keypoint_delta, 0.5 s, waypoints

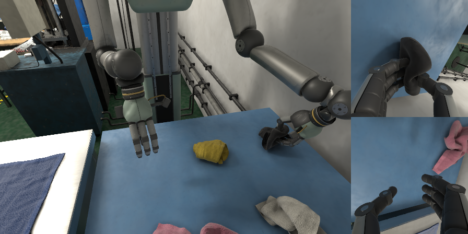R -98 396 368, 13 93 -35, 32 -37 -87, 50, tips 0 -35 145, 23 32 146, 0 33 147, -23 33 146. L 387 477 487, -23 87 44, -47 -49 73, 11, tips 0 14 145, 23 -9 146, 0 -14 147, -23 -10 146. Base. Camera 1378, -1 62 78, 100 2 0

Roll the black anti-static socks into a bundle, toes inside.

R500500499499502505502499497t500499500i500501500m500500500r500500500 L492467514532533442523513454t500493497i500501499m500507498r500502499 B500500500
